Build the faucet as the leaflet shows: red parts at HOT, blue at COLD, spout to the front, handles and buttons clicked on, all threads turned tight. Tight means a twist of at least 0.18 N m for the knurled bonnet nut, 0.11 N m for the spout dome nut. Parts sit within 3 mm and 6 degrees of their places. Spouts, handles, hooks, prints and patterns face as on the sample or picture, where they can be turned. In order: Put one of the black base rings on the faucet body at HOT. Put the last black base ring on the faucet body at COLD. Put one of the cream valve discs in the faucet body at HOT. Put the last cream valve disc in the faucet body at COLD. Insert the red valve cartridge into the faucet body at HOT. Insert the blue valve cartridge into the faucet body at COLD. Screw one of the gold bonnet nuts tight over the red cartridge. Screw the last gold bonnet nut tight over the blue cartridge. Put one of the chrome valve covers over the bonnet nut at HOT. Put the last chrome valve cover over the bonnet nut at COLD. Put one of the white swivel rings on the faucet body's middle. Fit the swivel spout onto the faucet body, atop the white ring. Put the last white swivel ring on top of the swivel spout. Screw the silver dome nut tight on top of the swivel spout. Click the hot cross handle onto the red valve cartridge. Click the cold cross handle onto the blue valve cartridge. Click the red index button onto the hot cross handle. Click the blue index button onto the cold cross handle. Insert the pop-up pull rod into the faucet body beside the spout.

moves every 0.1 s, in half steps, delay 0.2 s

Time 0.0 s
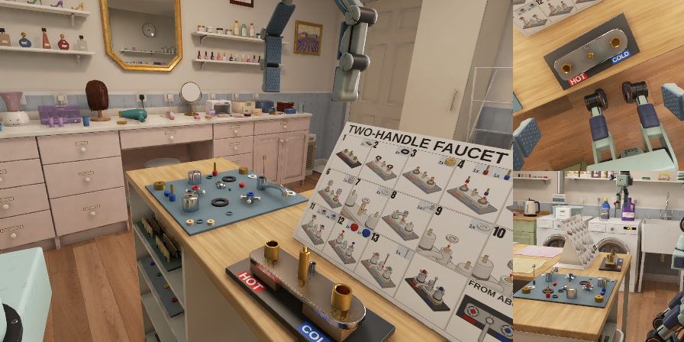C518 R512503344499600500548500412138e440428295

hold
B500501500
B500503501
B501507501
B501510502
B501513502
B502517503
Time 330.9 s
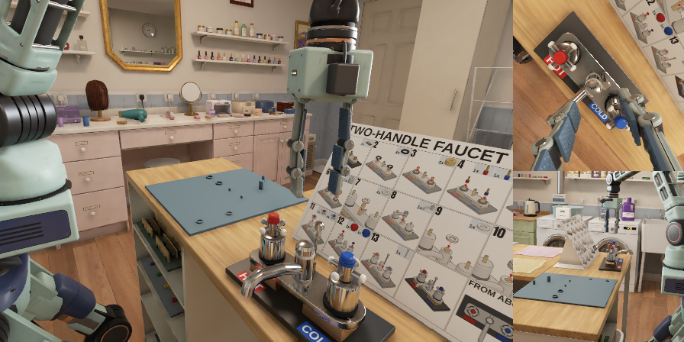C518 R522534354500600500598500519050e438443370

R492496491500536500500
R490496492500536500500
R490498492500536500500
R491498494500536500500
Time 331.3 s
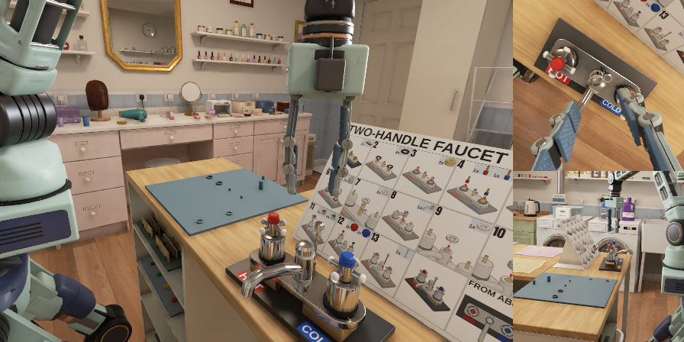C518 R520533352500600500600500491050e436442371

R490496492500536500500
R490496492500536500500
R492496491500536500500
R492498491501538502500
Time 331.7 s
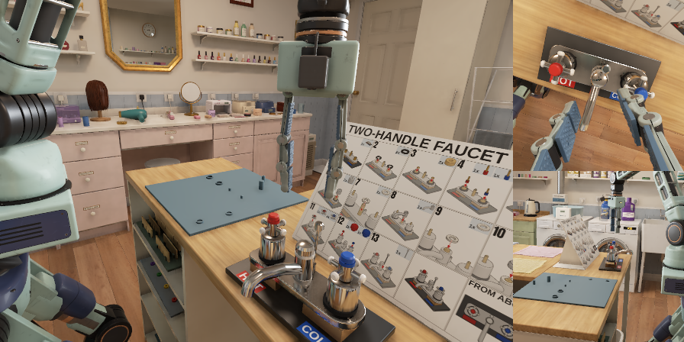C518 R518533351500600500593500464050e435441372

R490498492501536502500
R491496494500536500500
R491496494500536500500
R493496493500532500500
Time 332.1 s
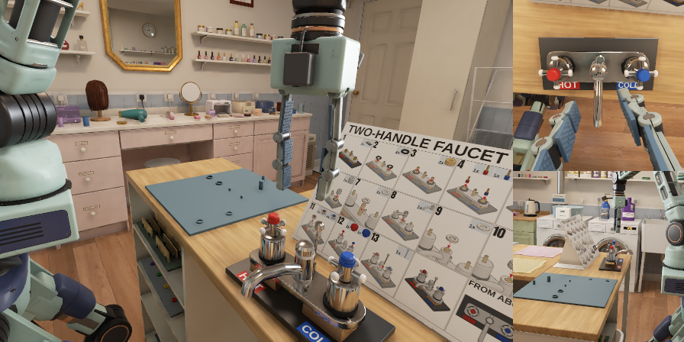C518 R516532349500600500579500439050e434440372

R496498493500524500500
R495498496500516500500
R497500499500508500500
R500500500
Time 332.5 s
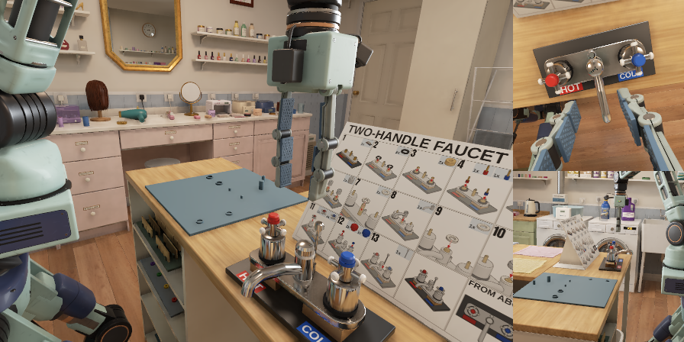C518 R514531348500600500566500425050e433440373

hold
hold
hold
hold
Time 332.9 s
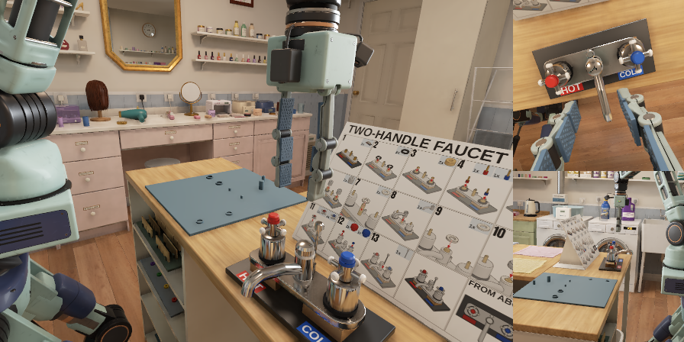C518 R514531348500600500565500424050e433440373

hold
hold
hold
hold
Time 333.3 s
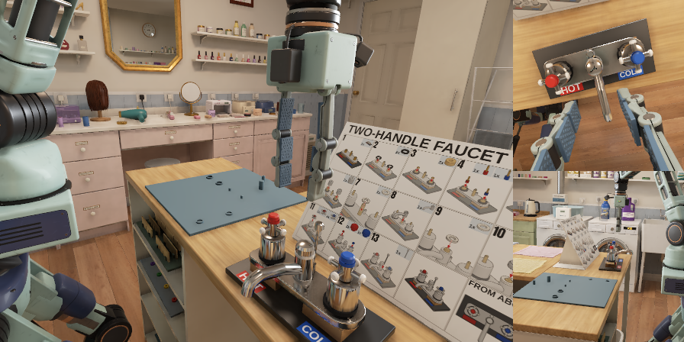C518 R514531348500600500565500424050e433440373

done
